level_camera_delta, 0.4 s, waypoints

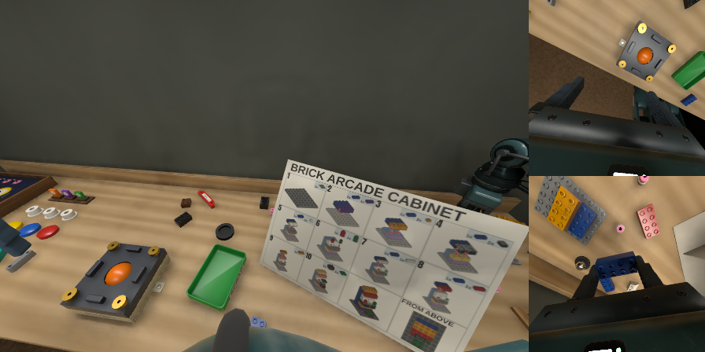R 534 392 332, -1 100 0, -71 0 -70, 62. L -435 248 147, 1 100 1, 99 -1 14, 110. Base. Camera 1350, 0 59 80, 100 0 0

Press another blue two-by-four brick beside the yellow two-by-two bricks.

R584515487500436499490 L500500500499500501500 B500500500
